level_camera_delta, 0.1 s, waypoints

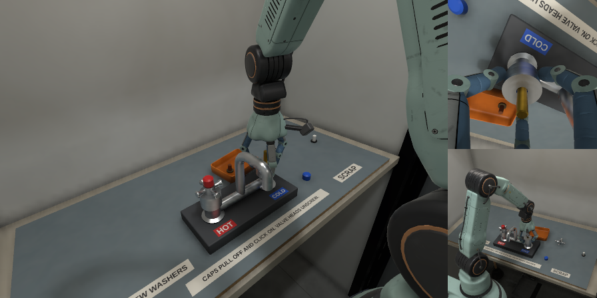R 80 351 493, 0 100 0, -82 0 -57, 48, tips 0 -32 146, 27 16 146, -28 16 146. Base. Camera 456, -4 51 86, 100 8 0

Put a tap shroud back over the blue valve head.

R500484500500502500522t500488500i511506500m490506500 B500500500
